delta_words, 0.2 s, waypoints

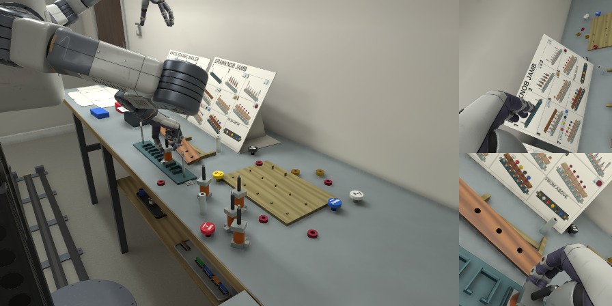R -208 436 992, -2 100 1, 82 1 58, 25, tips 15 26 124, 23 66 125, 7 66 125, -10 42 56, -22 42 51. L -299 76 1419, 0 100 0, -97 0 24, 96, tips 15 12 123, 21 -106 124, 4 -106 125, -13 -107 122, -28 -104 102. Base. Camera 509, 0 42 91, 100 1 0

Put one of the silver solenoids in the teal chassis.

R down 5 close 15t501516496i499492498m499493497r500500501l501499501 L right 0 B500500500
